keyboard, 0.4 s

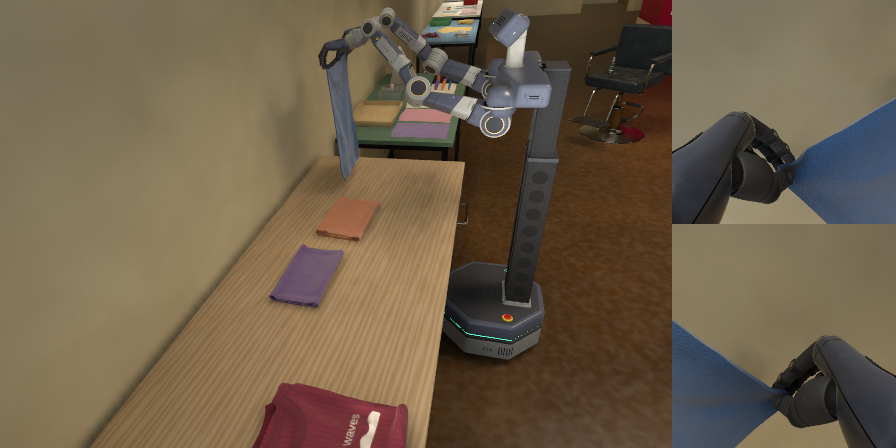R 10 390 2078, -43 89 14, -85 -45 27, 0, tips 14 41 123, 20 53 126, 4 52 125, -12 47 122, -28 49 109. L -69 389 1826, -43 89 14, 85 45 -27, 0, tips 15 -43 122, 21 -59 125, 4 -57 125, -12 -53 122, -28 -55 109. Base. Camera 1801, -5 54 84, 100 9 0

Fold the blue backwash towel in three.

R> d1 r1 s1 L> d1
